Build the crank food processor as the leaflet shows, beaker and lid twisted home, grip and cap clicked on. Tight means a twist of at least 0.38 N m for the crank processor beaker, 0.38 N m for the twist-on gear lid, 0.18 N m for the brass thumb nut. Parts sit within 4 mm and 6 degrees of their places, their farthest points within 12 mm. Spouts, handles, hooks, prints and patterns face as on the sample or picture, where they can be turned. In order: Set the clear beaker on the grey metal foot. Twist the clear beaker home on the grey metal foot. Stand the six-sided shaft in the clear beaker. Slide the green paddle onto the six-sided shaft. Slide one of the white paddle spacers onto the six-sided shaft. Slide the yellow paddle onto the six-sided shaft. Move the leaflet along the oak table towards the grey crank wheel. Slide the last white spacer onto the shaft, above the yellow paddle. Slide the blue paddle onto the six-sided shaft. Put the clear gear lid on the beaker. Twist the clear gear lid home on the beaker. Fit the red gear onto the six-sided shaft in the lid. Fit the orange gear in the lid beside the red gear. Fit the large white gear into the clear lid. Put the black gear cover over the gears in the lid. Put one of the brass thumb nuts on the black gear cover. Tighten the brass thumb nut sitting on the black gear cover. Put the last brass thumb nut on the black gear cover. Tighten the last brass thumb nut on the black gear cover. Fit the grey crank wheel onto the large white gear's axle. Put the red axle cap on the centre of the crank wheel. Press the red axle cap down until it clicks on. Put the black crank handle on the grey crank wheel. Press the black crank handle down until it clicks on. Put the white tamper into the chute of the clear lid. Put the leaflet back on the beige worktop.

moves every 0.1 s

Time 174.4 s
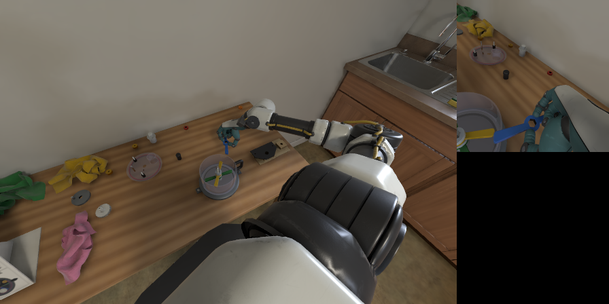C553 R496645367479593470420501560011t518528607i517564608m506544568r490542560l479541554e585584315 E457553

R488493479499480500500
R489494479499480500500
R490495479500480500500
R491495478500481500500
R492495477500481499500
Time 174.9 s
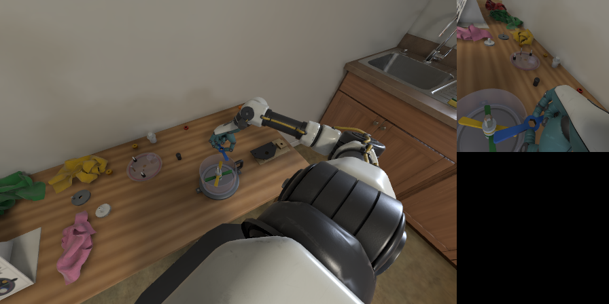C553 R492642356491593464404501529011t518528607i517564608m506544568r490542560l479541554e580591315 E457553

R493495475500481499500
R494496475500481500500
R495496475500481500500
R495496475500481500500
R495497475500481499500
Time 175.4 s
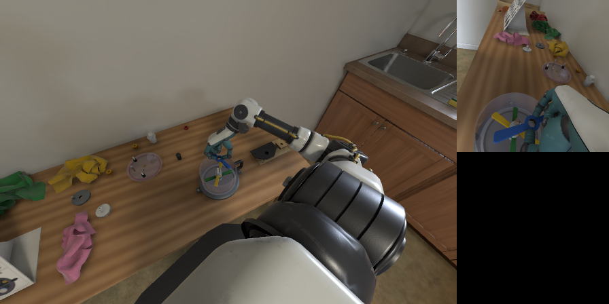C553 R490641343503593464400502495011t518528607i517564608m506544568r490542560l479541554e574599314 E457553

R495500478500484499500
R496504484500488500500
R497503491500494500500
R499501497
hold
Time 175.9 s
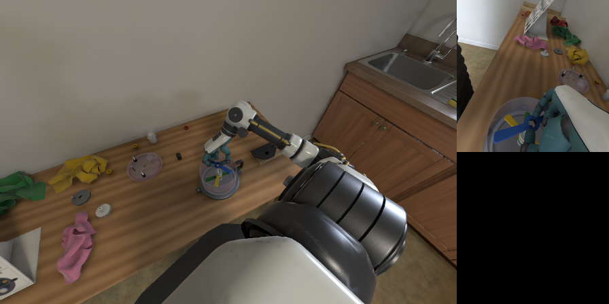C553 R489642338509593465402502480011t518528607i517564608m506544568r490542560l479541554e569606312 E457553

hold
R499499499
hold
hold
R499499498
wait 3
R499500500
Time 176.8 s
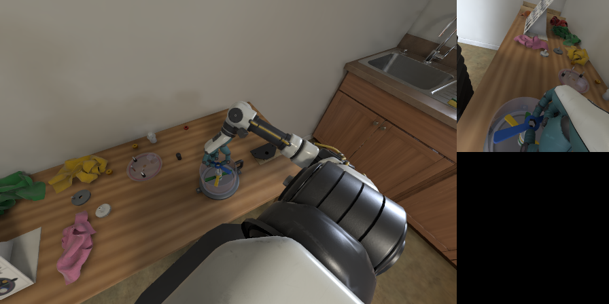C553 R489643338509593465402502481011t518528607i517564608m506544568r490542560l479541554e569606312 E457553

R498502500499499499500
R498504500
R498504500
R499504500500500500500
R499504499
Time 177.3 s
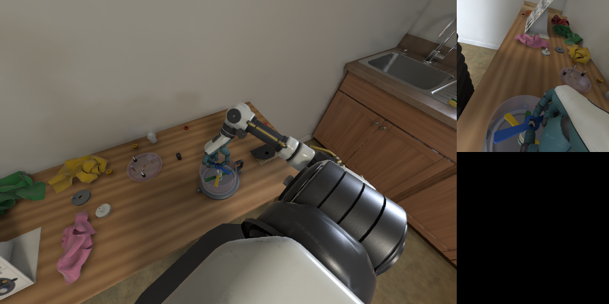C553 R489645338510593464402503480011t518528607i517564608m506544568r490542560l479541554e567608311 E457553

R499504499
R499504499
R500504500
R500504500
R499503499
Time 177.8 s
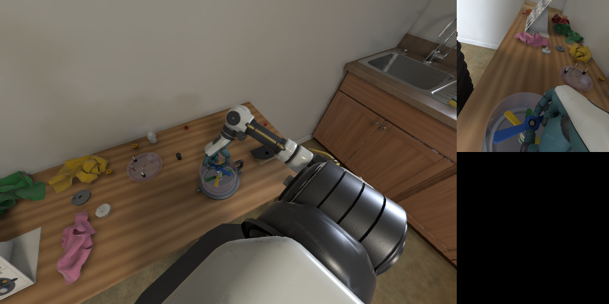C553 R489648338510593464402502480011t518528607i517564608m506544568r490542560l479541554e566610310 E457553

hold
hold
hold
hold
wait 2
R500498500
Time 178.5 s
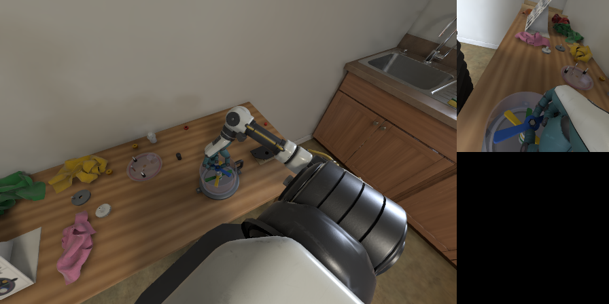C553 R489648338510593464402502480011t518528607i517564608m506544568r490542560l479541554e565611309 E457553

hold
hold
R499499499
hold
R499503499
R499509499
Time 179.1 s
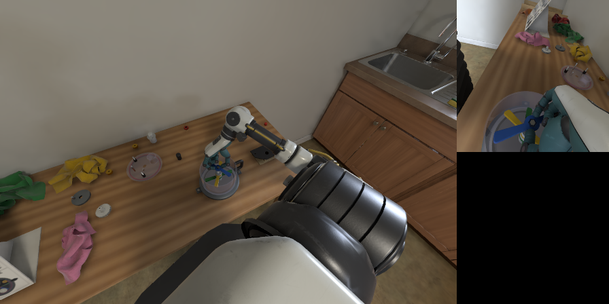C553 R489649338510593464402502480011t518528607i517564608m506544568r490542560l479541554e565611309 E457553

R499514499
R499515499
R499510499
R500504499
hold
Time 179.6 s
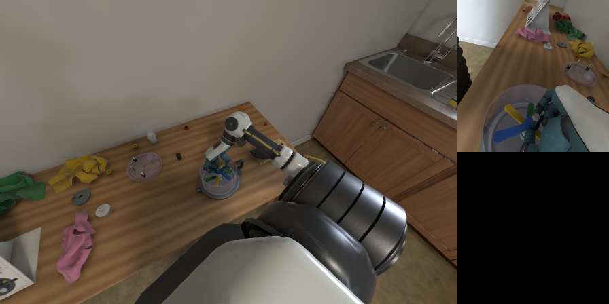C553 R489654338510593464402502480011t518528606i518564608m506544568r490542560l479541554e563614307 E457553

hold
R499500499
Rt499501500
R499499499t499500500i500499500
R499498500t500499500i500501500
Rt500496500i500503500
R499497500t500494501i500505500
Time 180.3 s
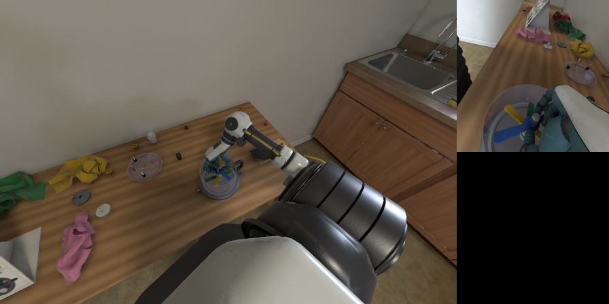C553 R489654338510593464402503480013t518526607i517565608m506544568r490542560l479541554e563614307 E457553

R499490499t499494500i499507500m500500503r500500502l500500502
R499481500t499499499i499504499m500500505l500500503
R498473504t499501499m500500505
R497468507r500500502
R496469508m500500502r500500502l500500502
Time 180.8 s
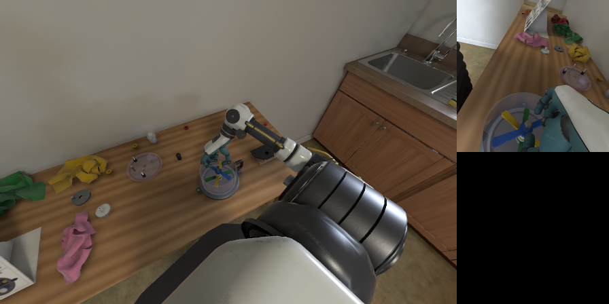C553 R488645340510593464402503480020t517523606i517571608m506544573r490542562l478540557e565609312 E457553

R496475507r500500502
R498486504
R499494501r500499501l501499501
Rr500499501
hold
Rr500499501
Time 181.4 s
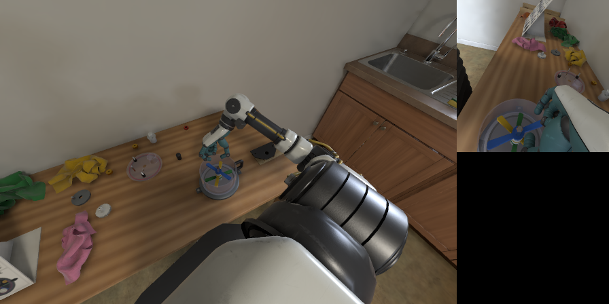C553 R488638342510593464402503480020t517523606i517571608m506544574r490541565l479539559e565606315 E457553

Rt500500501i500501502m500500501
Rt501495509i500508511m499501512
Rt502482517i501521517m499514535
Rt499471515i505529513m499544547
Rt500472507i506521505m501557536
Rt498484500i503509500m501545515
